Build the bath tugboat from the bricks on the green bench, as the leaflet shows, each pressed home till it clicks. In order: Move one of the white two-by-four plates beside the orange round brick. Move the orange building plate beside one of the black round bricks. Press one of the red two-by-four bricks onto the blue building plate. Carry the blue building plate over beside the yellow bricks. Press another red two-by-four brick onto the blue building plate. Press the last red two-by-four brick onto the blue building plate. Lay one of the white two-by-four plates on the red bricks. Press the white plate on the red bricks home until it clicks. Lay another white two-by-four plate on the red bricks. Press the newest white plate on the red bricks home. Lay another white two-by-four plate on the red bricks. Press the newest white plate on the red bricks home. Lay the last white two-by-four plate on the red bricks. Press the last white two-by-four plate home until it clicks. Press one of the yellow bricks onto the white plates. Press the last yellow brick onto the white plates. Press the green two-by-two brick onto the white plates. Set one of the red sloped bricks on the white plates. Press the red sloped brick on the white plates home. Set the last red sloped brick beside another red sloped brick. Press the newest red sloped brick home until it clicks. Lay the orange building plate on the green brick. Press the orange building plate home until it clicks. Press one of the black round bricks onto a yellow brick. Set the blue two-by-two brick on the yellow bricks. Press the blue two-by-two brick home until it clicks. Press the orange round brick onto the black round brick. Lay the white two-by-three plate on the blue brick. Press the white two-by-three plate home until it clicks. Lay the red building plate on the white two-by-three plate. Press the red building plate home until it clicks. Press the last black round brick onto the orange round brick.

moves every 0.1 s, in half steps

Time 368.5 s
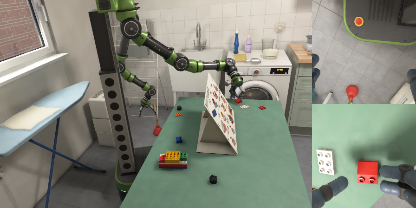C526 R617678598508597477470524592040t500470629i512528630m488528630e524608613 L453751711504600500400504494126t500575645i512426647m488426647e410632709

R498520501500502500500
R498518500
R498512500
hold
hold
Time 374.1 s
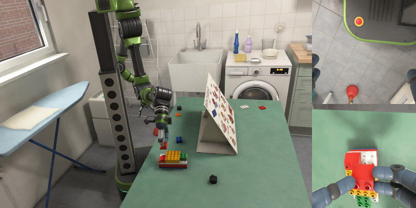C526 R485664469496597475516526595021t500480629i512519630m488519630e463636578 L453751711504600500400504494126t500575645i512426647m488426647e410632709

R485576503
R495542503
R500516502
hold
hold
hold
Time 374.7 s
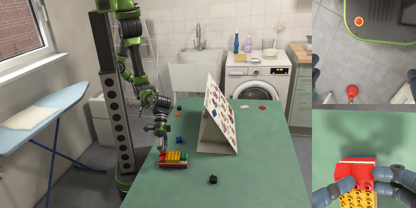C526 R484672469496596474516527595021t500480629i512519630m488519630e462637581 L453751711504600500400504494126t500575645i512426647m488426647e410632709

R499496504503502505500
R499496504504502509500
R500498500504502509500
R503502497
R503502495501500502500
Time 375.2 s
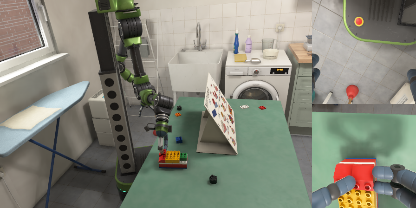C526 R484672469491597476516525595021t500480629i512519630m488519630e463637579 L453751711504600500400504494126t500575645i512426647m488426647e410632709

R503502497
R500502500
R500504502
R500506502
R500506502
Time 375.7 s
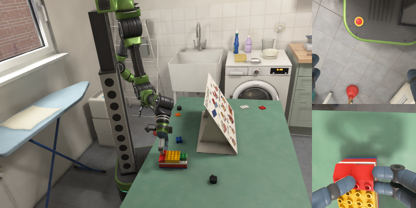C526 R484673468491597476516525595021t500480629i512519630m488519630e463637578 L453751711504600500400504494126t500575645i512426647m488426647e410632709

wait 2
R500502502t500503499i500498500m500498499
R500498502t500501500i500499500m500499500
R500492502t500498500i500502500m500502500
R501488504t500497500i500503500m500503500
R508486518499500496500t500496500i500504500m500504500
R517488533498500491500
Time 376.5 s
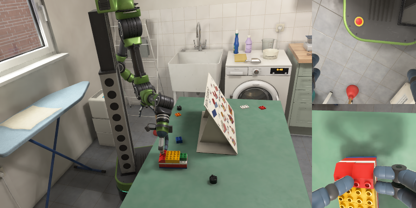C526 R485672469492597476516525595027t500478629i512521630m488522630e463637579 L453751711504600500400504494126t500575645i512426647m488426647e410632709

R515500532498500491500t500498500i500502500
R509510521m500501500
R502522509t500499500i500501500m500501500
R500526502
R500530502
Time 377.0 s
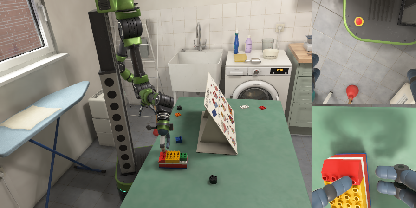C526 R487673473495597475517526595030t500476628i512523630m488524631e462638583 L453751711504600500400504494126t500575645i512426647m488426647e410632709

R500534502
R500530502t500498502
Rt500498503
R500518502t500498504
R500508500t500498505
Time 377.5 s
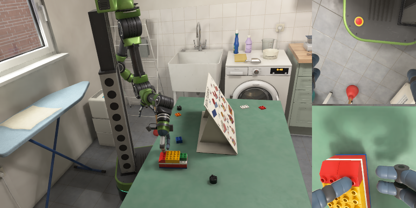C526 R487674473495596473517528595031t500476627i512524630m488524631e462638583 L453752712504600500400504494126t500575645i512426647m488426647e410632709

R500496500
R500486500t500498505
R500468500t500497504
R500454500
R500458500t500499500
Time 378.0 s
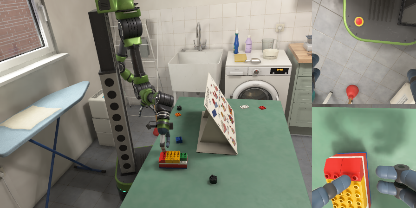C526 R487669473495597475517525595033t500473633i512524630m488524631e462638582 L453751711504600500400504494126t500575645i512426647m488426647e410632709

R500474502t500501498
Rt500502497
hold
hold
R505490524500496500500t500496500i500504501m500504500
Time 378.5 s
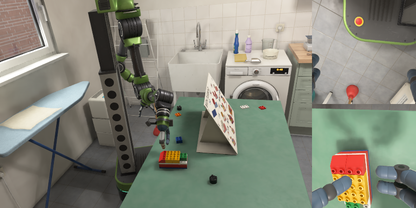C526 R487667473495597475517525595031t500475630i512524630m488524631e462637581 L453751711504600500400504494126t500575645i512426647m488426647e410632709

R511486550502494500500t500495500i500505501m500505500
R525492592504488501500i500505500
R536504624508484502500
R545514646509478504500
R550516654511476507500
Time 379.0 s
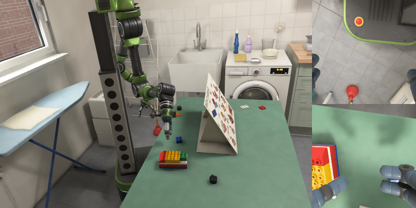C526 R494667494496598478506522597041t500470630i512529630m488529631e458639594 L453751711504600500400504494126t500575645i512426647m488426647e410632709

R554516655512474511500
R556514653513474513500
R556512653513472515500
R556510653513470515500
R554510655511470515500
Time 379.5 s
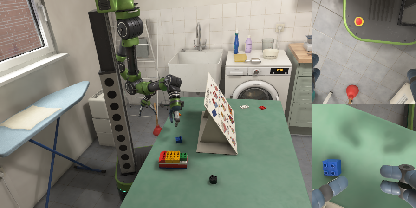C526 R505670527489598485485514598041t500470630i512529630m488529631e448639608 L453751711504600500400504494126t500575645i512426647m488426647e410632709

R551508656509470514500
R545510659507472512500
R538512659507474506500
R524514660508480494500
R510516657510486482500
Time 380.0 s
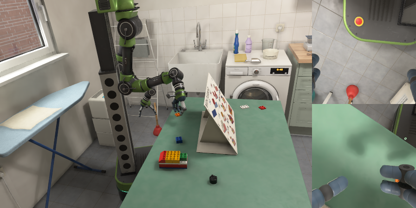C526 R513672560488598486466509594041t500470630i512529630m488529631e435637607 L453751711504600500400504494126t500575645i512426647m488426647e410632709

R496524629514494475500
R489532592515500473500
R490528551513504478500
hold
hold
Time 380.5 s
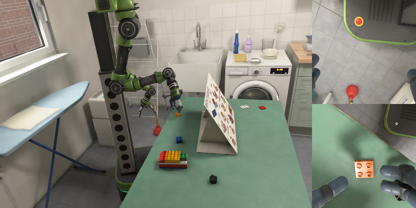C526 R512677576503600493467507594041t500470630i512529630m488529631e420633604 L453751711504600500400504494126t500575645i512426647m488426647e410632709

hold
hold
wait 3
R500502498
hold
hold
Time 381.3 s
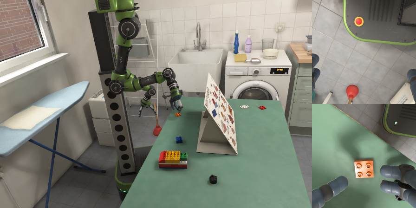C526 R512677576503600494467507594041t500470630i512529630m488529631e420633605 L453751711504600500400504494126t500575645i512426647m488426647e410632709

hold
R500520500
R501538502498502501500
R501544502
R502534500
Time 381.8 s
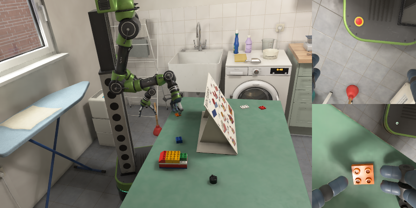C526 R513682576502600493468507594041t500470630i512529630m488529631e420633604 L453751711504600500400504494126t500575645i512426647m488426647e410632709

R500518500500502500500
hold
hold
hold
Rt500509500i500492500m500491500
Rt500512500i500488500m500488500
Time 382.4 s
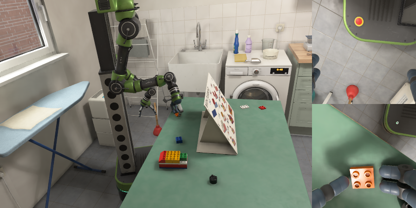C526 R513684576502600493469507595034t500474630i512526630m488525631e420633604 L453751711504600500400504494126t500575645i512426647m488426647e410632709

Rt500512500i500488500m500488500
Rt500501499i500499500m500499499
Rt500502498i500499499m500499499
Rt500502498m500499499
R500498498t500505498i500496499m500496499
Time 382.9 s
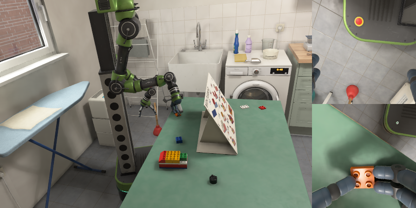C526 R513684576502600493469507595021t500481629i512520630m488520630e420633604 L453751711504600500400504494126t500575645i512426647m488426647e410632709

R500492500
R506482491501504502500m500496499
R516470477501510506500
R529464447502522509500
R540466411504534511500
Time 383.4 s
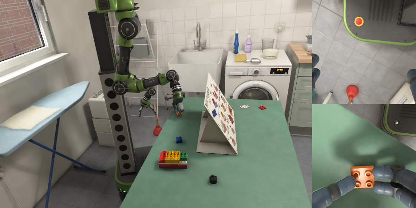C526 R515679571498600494476506597021t500481629i512519631m488519631e426635605 L453751711504600500400504494126t500575645i512426647m488426647e410632709

R543468381505542512500
R537466363506542508500
R524464356504538501500
R508464354501534496500
R498466354497530493500
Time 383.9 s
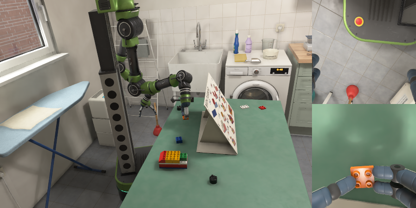C526 R521672542495600500504501600021t500481629i512519631m488519631e451640603 L453751711504600500400504494126t500575645i512426647m488426647e410632709

R488470353496526493500
R484472352496522493500
R477476353495520495500
R475480352493516494500
R471484353493512496500
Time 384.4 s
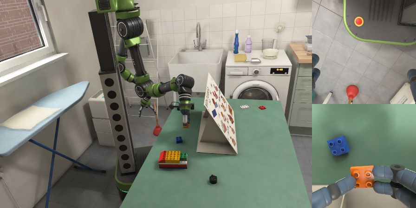C526 R518667511499600498519502598021t500481629i512519631m488519631e465639591 L453751711504600500400504494126t500575645i512426647m488426647e410632709

R469486355493508496500
R467488354
R467490354494502499500
R467492354494498501500
R468494357496496501500
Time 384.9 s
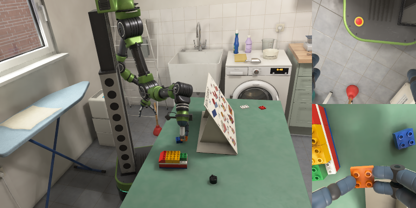C526 R511665480500600495521505598021t500481629i512519631m488519631e472634573 L453751711504600500400504494126t500575645i512426647m488426647e410632709

R472494360497492503500
R477506381497492503500
R486522419
R493530459498496501500
R499522487
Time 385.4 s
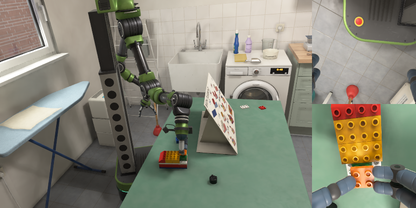C526 R508668460498600495517506598021t500481629i512519631m488519631e475627558 L453751711504600500400504494126t500575645i512426647m488426647e410632709

R500510498498498500500
R500502502
hold
hold
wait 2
R499496504
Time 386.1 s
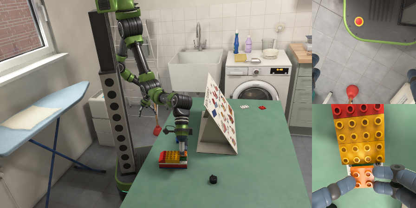C526 R508669460498600494517506598021t500481629i512519631m488519631e475627558 L453751711504600500400504494126t500575645i512426647m488426647e410632709

hold
hold
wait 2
R498500501502500499500
hold
R498502501
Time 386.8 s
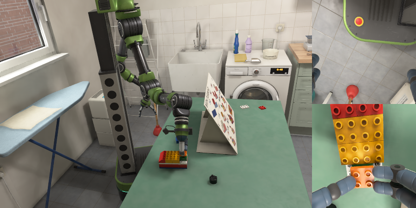C526 R508669460499600495517505598021t500481629i512519631m488519631e475627558 L453751711504600500400504494126t500575645i512426647m488426647e410632709

R500504502
R500504502
R499506504
hold
R497504503
R498504501
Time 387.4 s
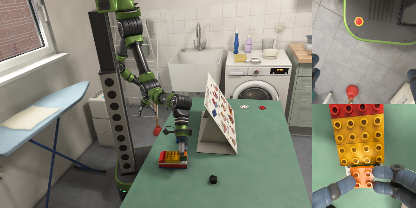C526 R508670460499600495517505598021t500481629i512519630m488519630e475627558 L453751711504600500400504494126t500575645i512426647m488426647e410632709

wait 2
R500502502t500503499i500498499m500497499
R500498502t500501500i500499500m500499500
R500494502t500499500i500501500m500501500
R500490502t500498500i500502500m500502500
R497482503504498499500t500496500i500504500m500504500
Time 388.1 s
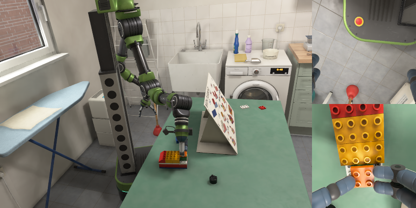C526 R508670460499600495517505598023t500480629i512520631m488520631e475627558 L453751711504600500400504494126t500575645i512426647m488426647e410632709

R497478503509498498500
R497480503509500498500t500497500
R499490504507500497500
hold
hold
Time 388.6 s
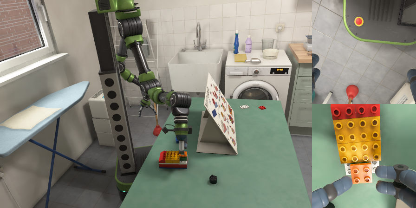C526 R508667460500600500516500599030t500476629i512523631m488523631e475626556 L453751711504600500400504494126t500575645i512426647m488426647e410632709

R500496502500500500500
hold
Rt500508500i500492500m500492500
R498498501t500511500i500488500m500488500
Rt500506500i500495500m500495500
Rt500504498i500496498m500496498
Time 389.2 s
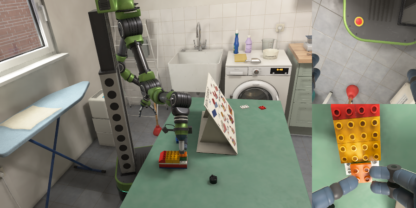C526 R508667460500600500516500599013t500484629i512515631m488515631e475625556 L453751711504600500400504494126t500575645i512426647m488426647e410632709

Rt500503501i500497500m500497500
Rt500504498i500496498m500496498
R500498502t500509495i500492497m500492497
Rt500501501i500498501m500498501
Rt500502500i500498500m500498500
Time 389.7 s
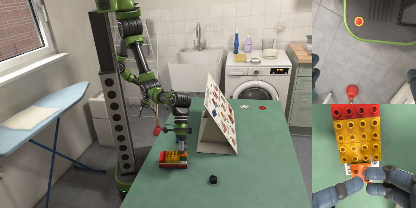C526 R508667460500600500516500599001t500491626i512509628m488509628e475625556 L453751711504600500400504494126t500575645i512426647m488426647e410632709

Rt500496503i500502502m500502502
R500502502t500498502
R498510501
R498522501
R498534501
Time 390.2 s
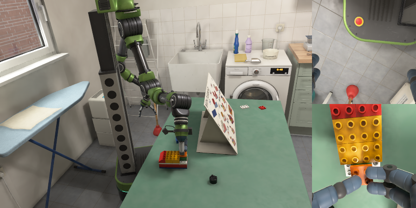C526 R508669460500600500516500599005t500489629i512511630m488510630e475626556 L453751711504600500400504494126t500575645i512426647m488426647e410632709

R500536502
R499532504
R499518506
R499500506t500497503
R499480506t500497504i500501502m500501502
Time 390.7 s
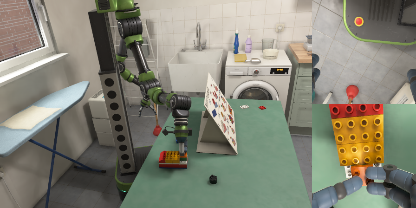C526 R508670460500600499516501599004t500489628i512511630m488510630e475625556 L453752711504600500400504494126t500575645i512426647m488426647e410632709

R499458504
R499450504m500501500
Rt500500499i500500499
R497482505m500500499
Rt500501499
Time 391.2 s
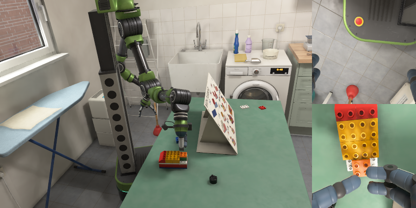C526 R508663461500600500516500599007t500487630i512511630m488511630e476625555 L453751711504600500400504494126t500575645i512426647m488426647e410632709

hold
hold
hold
hold
R501480529500498500500t500492499i500509500m500509500
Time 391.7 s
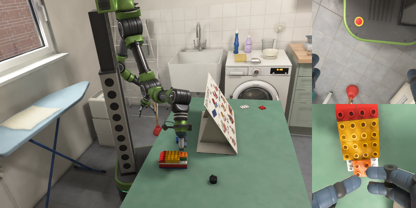C526 R507663460500600500516500599007t500487630i512511630m488511630e475625555 L453751711504600500400504494126t500575645i512426647m488426647e410632709

R505466559500494500500t500483499i500517500m500517500
R508466605500490500500t500482500i500518501m500518501
R510480638500486500500i500513500m500513500
R511494661500486500500
R509498669502484500500
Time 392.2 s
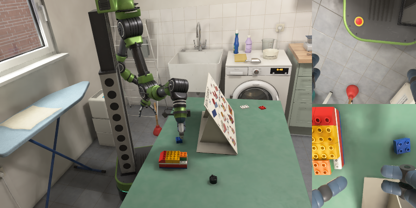C526 R510659484500600499508501600044t500469630i512530630m488530631e472633570 L453751711504600500400504494126t500575645i512426647m488426647e410632709

R509500669502484500500t500499500i500501500
R511500669502484500500
R511500669502484500500
R511500669502484500500
R511500669502482500500
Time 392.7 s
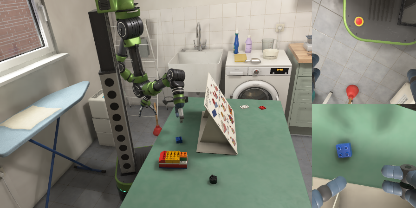C526 R512659520500600499496501600045t500468630i512531630m488531630e461639594 L453751711504600500400504494126t500575645i512426647m488426647e410632709

R511500669502482500500
R511500669502484500500
R511500669502484500500
R512500667502484500500
R512502667502484500500
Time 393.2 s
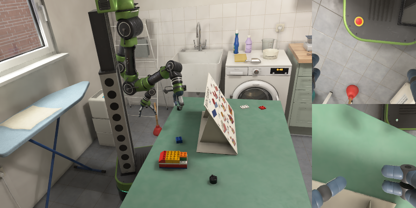C526 R514658555500600499484501599045t500468630i512531630m488531630e443639607 L453751711504600500400504494126t500575645i512426647m488426647e410632709

R512506667502484499500
R512516665502484499500
R513542655504484499500
R510568640504486501500
R507592602504490501500
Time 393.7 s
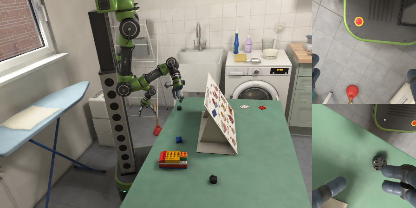C526 R517666588500600499473501596045t500468630i512531630m488531630e431637600 L453751711504600500400504494126t500575645i512426647m488426647e410632709

R505596565502494500500
R503572531
R501540513
hold
hold
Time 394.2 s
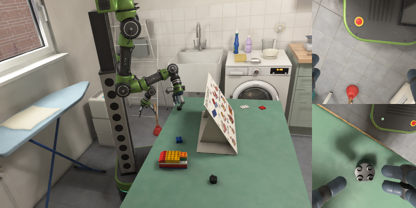C526 R517677594500600500472500596045t500468630i512531630m488531630e429636596 L453751711504600500400504494126t500575645i512426647m488426647e410632709

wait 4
R500500498
hold
hold
hold
R498516501
R498530501
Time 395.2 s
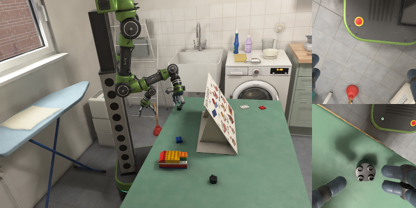C526 R517677593500600500472500596045t500468630i512531630m488531630e429636597 L453751711504600500400504494126t500575645i512426647m488426647e410632709

R498536501500502500500
R498530500
hold
R500508500
hold
